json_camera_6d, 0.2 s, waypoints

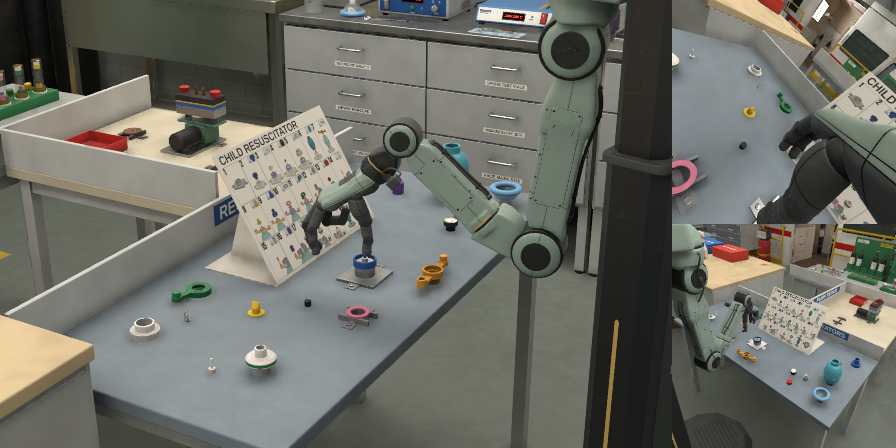R 8 44 2183, 0 92 40, -99 -4 10, 83, tips 20 2 149, 31 104 150, 8 103 150, -14 49 80. Base. Camera 994, -2 -92 -39
{"arm": {"position": [0.008, 0.044, 2.183], "rotation": [-0.104, 0.394, -0.913, -0.995, -0.037, 0.097], "gripper": 0.083, "thumb": [0.020, 0.002, 0.149], "index": [0.031, 0.104, 0.150], "middle": [0.008, 0.103, 0.150], "ring": [-0.014, 0.049, 0.080]}, "base": [0.000, 0.000, 0.000]}

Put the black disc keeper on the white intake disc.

{"arm": {"position": [-0.027, 0.061, 2.155], "rotation": [-0.103, 0.389, -0.915, -0.995, -0.035, 0.098], "gripper": 0.068, "thumb": [0.020, 0.009, 0.149], "index": [0.031, 0.093, 0.150], "middle": [0.008, 0.092, 0.150], "ring": [-0.014, 0.049, 0.080]}, "base": [0.000, 0.000, 0.000]}
